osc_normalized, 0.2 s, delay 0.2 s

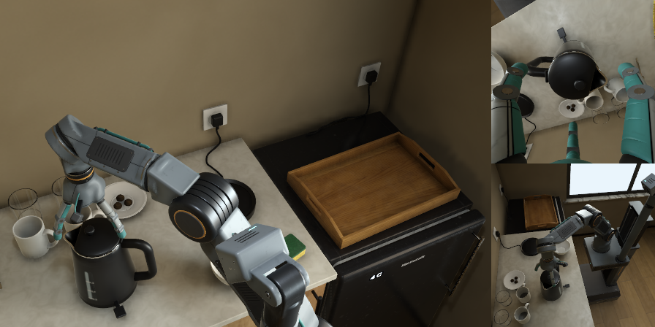R 515 316 266, -1 0 -100, 79 61 -1, 142, tips 0 -82 147, 71 41 147, -71 41 147. Camera -359 382 1267, 63 -33 -70, -44 -90 3

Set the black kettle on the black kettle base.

[0.000, 0.000, 0.000, 0.000, 0.000, 0.000, -1.00, 0.000, 0.000, 0.000, 0.000, 0.000, 0.000, 0.000, 0.000, 0.000]
